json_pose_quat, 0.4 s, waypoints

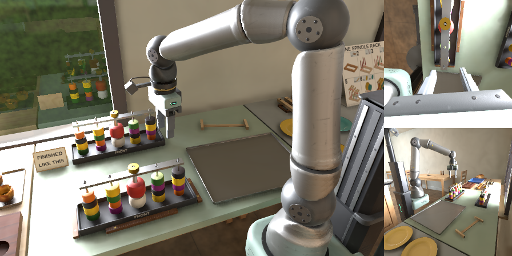R 271 -338 260, 0 0 -100, 15 -99 0, 50. Base. Camera 467 358 718, -31 -79 -53, -93 36 1
{"arm": {"position": [0.271, -0.338, 0.260], "rotation": [0.001, 0.997, 0.075, 0.001], "gripper": 0.050}, "base": [0.000, 0.000, 0.000]}

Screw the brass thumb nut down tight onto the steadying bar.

{"arm": {"position": [0.267, -0.339, 0.260], "rotation": [0.000, 0.997, 0.074, -0.001]}}
